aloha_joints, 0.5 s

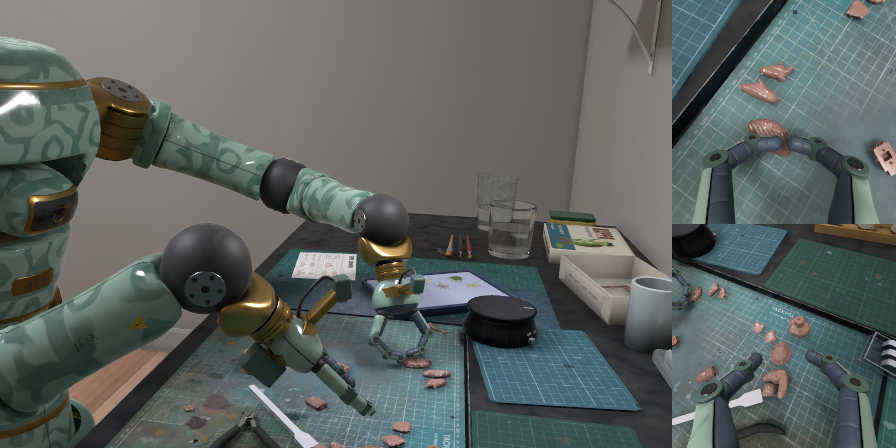R joints 53 19 -27 89 49 -76 76, 553 -62 811, 50 50 -70, 71 -71 0, 33, tips 0 -22 96, 0 22 97. L joints 68 42 -63 86 71 -63 82, 530 140 748, 36 -35 -87, -70 -71 0, 4, tips 0 8 85, 0 -7 84. Torso joints 237. Camera 746 -514 1081, -42 88 -24, 90 43 2
[1.187, 0.740, -1.106, 1.499, 1.235, -1.091, 1.439, 0.05, 0.000, 0.008, 0.085, 0.000, -0.007, 0.084, 0.921, 0.336, -0.468, 1.558, 0.848, -1.324, 1.322, 0.40, 0.000, -0.022, 0.096, 0.000, 0.022, 0.097, 0.237]

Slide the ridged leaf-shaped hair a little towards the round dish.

[1.190, 0.747, -1.103, 1.517, 1.236, -1.103, 1.451, 0.07, 0.000, 0.008, 0.085, 0.000, -0.010, 0.086, 0.920, 0.336, -0.468, 1.559, 0.848, -1.324, 1.322, 0.40, 0.000, -0.022, 0.096, 0.000, 0.022, 0.097, 0.237]
